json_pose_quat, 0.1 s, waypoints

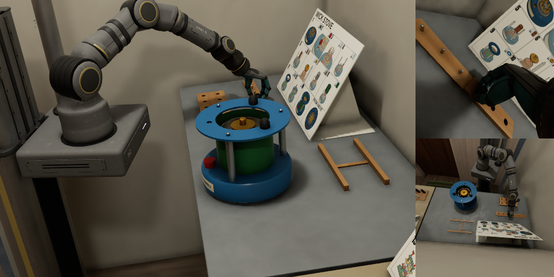R 478 434 27, 0 1 -100, 94 34 0, 17, tips 13 23 104, 20 52 106, 5 54 106. Base. Camera 609 -1187 734, -17 87 -46, 99 14 -10
{"arm": {"position": [0.478, 0.434, 0.027], "rotation": [0.001, -0.574, -0.819, -0.003], "gripper": 0.017, "thumb": [0.013, 0.023, 0.104], "index": [0.020, 0.052, 0.106], "middle": [0.005, 0.054, 0.106]}, "base": [0.000, 0.000, 0.000]}

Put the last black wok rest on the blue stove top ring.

{"arm": {"position": [0.478, 0.429, 0.059], "rotation": [-0.001, -0.574, -0.819, 0.001], "gripper": 0.003, "thumb": [0.014, 0.033, 0.102], "index": [0.019, 0.047, 0.104], "middle": [0.005, 0.048, 0.104]}}
